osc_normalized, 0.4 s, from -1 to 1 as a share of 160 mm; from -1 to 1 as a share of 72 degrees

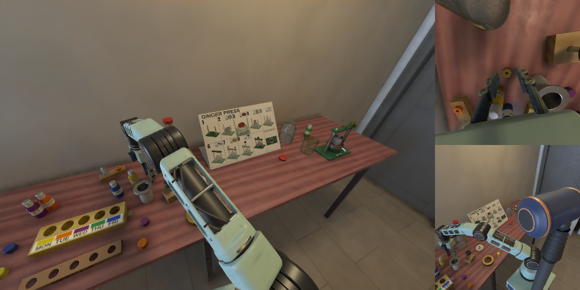R 622 319 975, 1 0 -100, -84 -55 0, 46. Base. Camera 4 114 1574, 78 -19 -60, -24 -97 0

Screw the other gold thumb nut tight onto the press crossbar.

[-0.002, 0.047, -0.167, 0.000, 0.000, 0.000, 0.34, 0.000, 0.000, 0.000]
